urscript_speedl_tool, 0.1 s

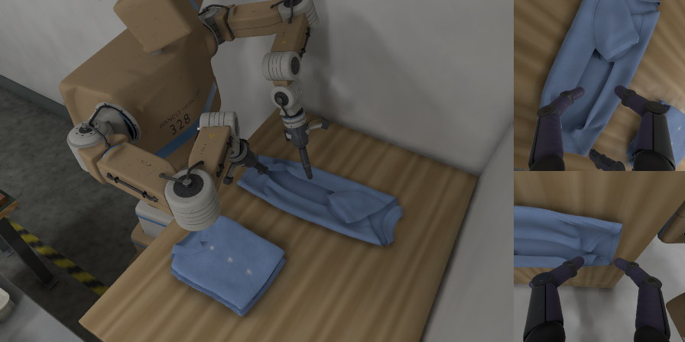R -33 861 793, 22 88 42, -88 0 47, 46, tips 0 -31 146, 0 31 147. L 129 841 770, 27 93 -25, 1 -26 -96, 46, tips 0 31 146, 0 -31 147. Base. Camera 1744, -1 74 67, 100 2 0

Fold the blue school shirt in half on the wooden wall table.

speedl(in_tool([0.013, 0.008, -0.009, -0.02, 0.08, 0.02]), a=5) # right
rq_move(162) # right
set_thumb([0.000, 0.000, 0.000]) # right
set_index([0.000, 0.000, 0.000]) # right
speedl(in_tool([-0.034, -0.092, -0.037, 0.24, -0.07, -0.59]), a=5) # left
rq_move(163) # left
set_thumb([0.000, 0.000, 0.000]) # left
set_index([0.000, 0.000, 0.000]) # left
set_base([0.000, 0.000, 0.00])
